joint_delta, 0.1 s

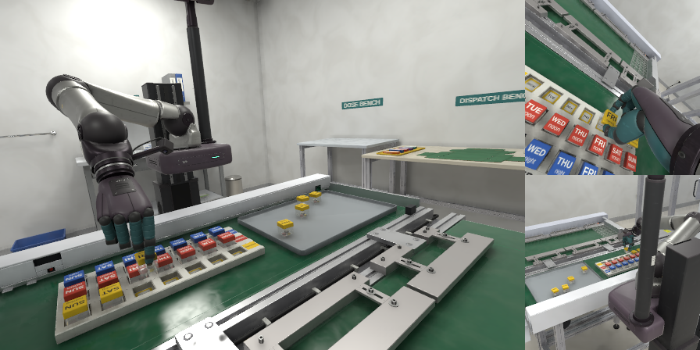R joints 73 75 70 84 -78 35 9, 606 -277 79, 0 1 -100, 100 0 0, 14, tips 15 27 124, 15 67 125, 7 45 63, -10 42 56, -22 42 51. Torso joints 751. Base. Camera 1067 -345 286, -80 56 -21, 59 81 -8

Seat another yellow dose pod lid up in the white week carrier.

R503508505479511508470486t501515496i502487496m500500500r500500500l501499501 B500500500
